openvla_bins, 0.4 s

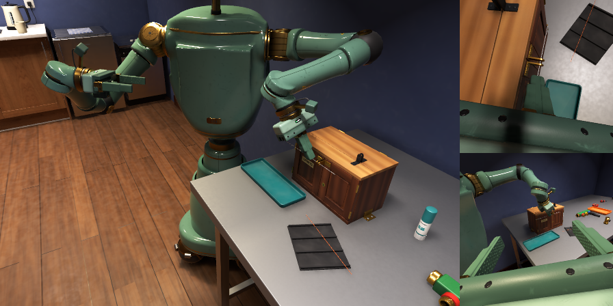R -264 -191 842, 100 9 1, -2 38 -92, 110. L 224 5 851, 46 87 18, -84 49 -24, 0. Camera 1450, 0 -85 -53

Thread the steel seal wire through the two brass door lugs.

128 128 128 128 128 128 255 129 129 127 128 128 128 0
